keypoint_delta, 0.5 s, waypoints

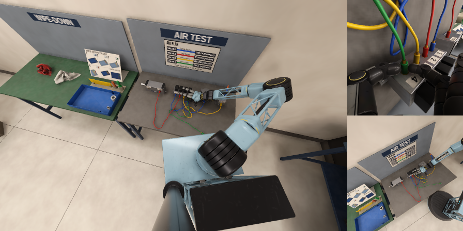R 154 1048 731, -63 68 38, -65 -73 22, 14, tips 0 -21 156, 30 118 163, 0 16 161, -30 126 156. Camera 1094, 0 89 45, 100 0 0

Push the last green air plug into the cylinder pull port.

R530460442505518474491493503t500493502i500506495m500510499r500500500
